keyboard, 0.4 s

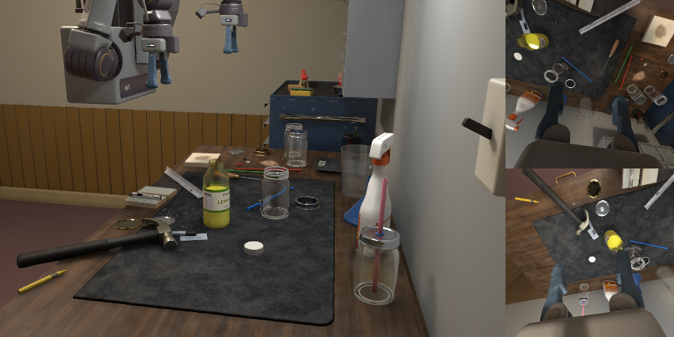R -206 107 1047, 0 100 0, 17 0 99, 72. L -61 47 1375, 0 100 0, 17 0 99, 72. Base. Camera 483, 0 28 96, 100 -1 0

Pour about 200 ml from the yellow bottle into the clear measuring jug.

B 46 -101 0.1
